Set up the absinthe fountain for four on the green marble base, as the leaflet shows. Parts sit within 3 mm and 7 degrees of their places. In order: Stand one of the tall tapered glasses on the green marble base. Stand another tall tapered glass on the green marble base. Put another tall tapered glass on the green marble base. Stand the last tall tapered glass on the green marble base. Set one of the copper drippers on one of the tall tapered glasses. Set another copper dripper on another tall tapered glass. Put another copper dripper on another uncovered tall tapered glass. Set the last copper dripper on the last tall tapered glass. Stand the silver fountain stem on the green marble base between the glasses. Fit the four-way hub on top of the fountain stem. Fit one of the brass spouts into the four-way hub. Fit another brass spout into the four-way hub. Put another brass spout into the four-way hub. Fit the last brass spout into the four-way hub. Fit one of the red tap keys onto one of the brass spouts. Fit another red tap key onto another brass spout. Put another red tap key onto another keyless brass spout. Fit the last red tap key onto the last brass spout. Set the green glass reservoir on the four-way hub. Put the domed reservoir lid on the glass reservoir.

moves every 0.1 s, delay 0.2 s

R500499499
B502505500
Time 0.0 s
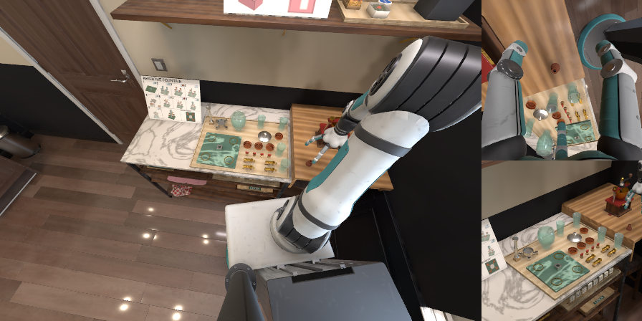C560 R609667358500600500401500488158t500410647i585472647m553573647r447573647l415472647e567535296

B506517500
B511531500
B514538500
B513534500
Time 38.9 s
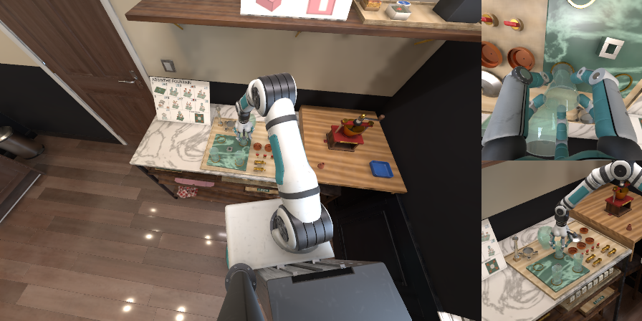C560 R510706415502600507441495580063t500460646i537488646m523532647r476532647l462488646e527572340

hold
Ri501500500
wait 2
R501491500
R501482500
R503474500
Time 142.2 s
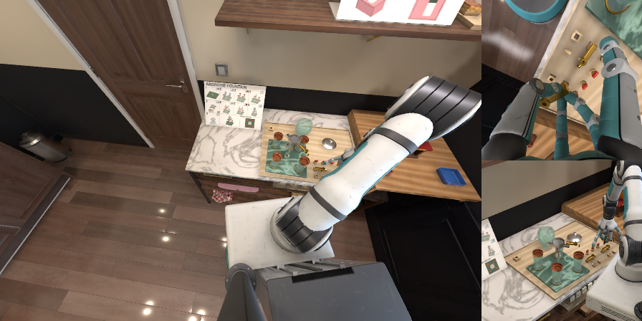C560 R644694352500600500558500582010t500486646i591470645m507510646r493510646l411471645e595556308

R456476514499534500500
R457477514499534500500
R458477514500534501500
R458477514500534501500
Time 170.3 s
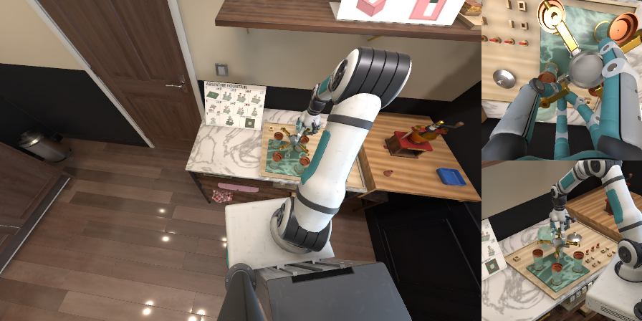C560 R593674395502600500444501583010t500486645i589471645m507510646r493511646l411471645e565548319

hold
R500500499
R500502499500501500500
R500504499
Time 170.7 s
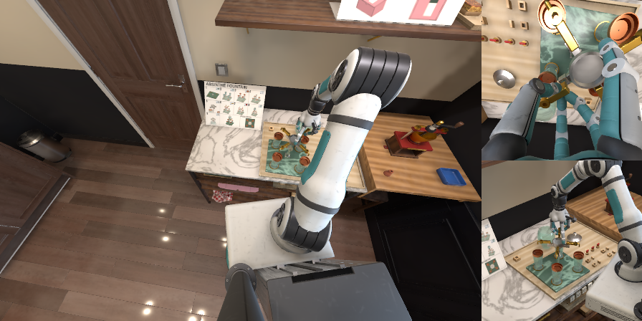C560 R593675395502600500444501583010t500486645i589471645m507510646r493510646l411471645e565548320

R500505499
R499504499
R499504499
R500505499
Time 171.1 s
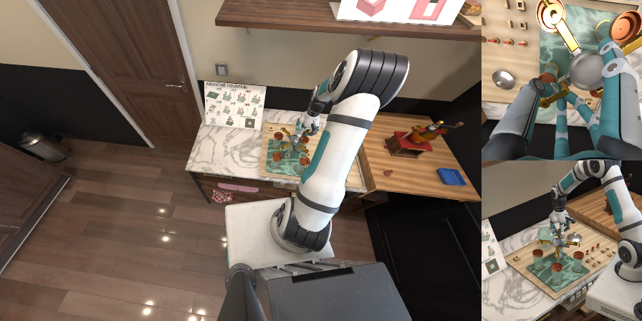C560 R593677395502600500445501584010t500486645i589471645m507510646r493510646l411471645e566549321

R501505499
R500504499
R500503499
R500502499
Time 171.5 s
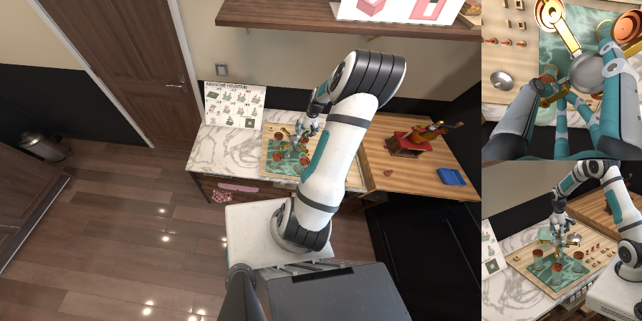C560 R593679395502600500445501584010t500486645i589471645m507510646r493510646l411471645e566550322

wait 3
R500500499t500508496m499493497r501493497
Rt500499500m500499500r500499500
Rm500501500r500501500
Rm501501500r499501500
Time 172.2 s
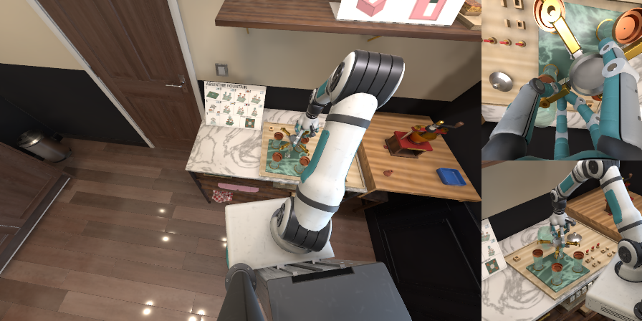C560 R593680395502600500445501584011t500485646i589471645m508511646r492511646l411471645e566551322

Rt500500499m501501500
Rm501501500r499501500
Rt500497500m503503500r497503500
Rt500497500
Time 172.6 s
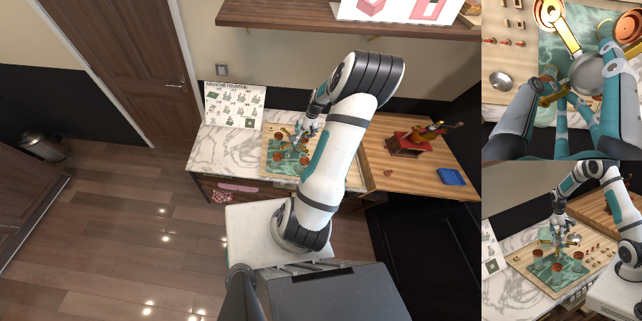C560 R593680395502600500445501584015t500484646i589471645m508512646r492512646l411471645e566551322

hold
Rt500500499m501501500r500501500
Rt500501500
hold
hold
